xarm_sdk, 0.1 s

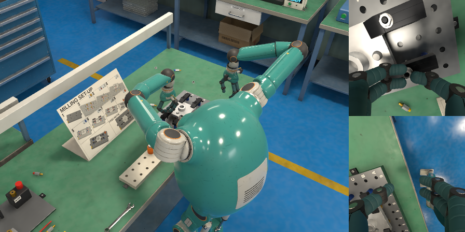R 281 -399 159, 1 1 -100, -100 0 -1, 42, tips 0 -30 146, 12 28 146, -12 29 147. L 445 -108 79, 0 0 -100, 14 99 0, 4, tips 0 14 130, 12 -8 131, -12 -8 131. Base. Camera -661 811 1311, 56 -49 -66, -65 -76 1
right.set_servo_cartesian([281.0, -398.7, 158.7, -179.3, 0.6, -90.1])
right.set_gripper_position(280)
right.move_thumb(0.0, -30.1, 145.6)
right.move_index(11.5, 28.4, 146.3)
right.move_middle(-11.5, 28.7, 146.7)
left.set_servo_cartesian([445.4, -107.9, 78.6, 179.8, -0.1, 171.9])
left.set_gripper_position(30)
left.move_thumb(0.0, 13.6, 130.2)
left.move_index(11.5, -8.2, 131.2)
left.move_middle(-11.5, -7.6, 131.0)
base.move(0.0, 0.0, 0.0)

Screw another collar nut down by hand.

right.set_servo_cartesian([281.1, -398.8, 158.6, -179.3, 0.6, -90.1])
right.move_thumb(0.0, -29.5, 145.5)
right.move_index(11.5, 28.5, 146.2)
right.move_middle(-11.5, 29.3, 146.6)
left.set_servo_cartesian([445.6, -108.1, 78.2, 179.8, -0.1, 171.9])
left.set_gripper_position(0)
left.move_thumb(0.0, 9.1, 128.1)
left.move_index(11.5, -5.2, 129.1)
left.move_middle(-11.5, -5.6, 128.8)
base.move(0.0, -0.1, 0.0)
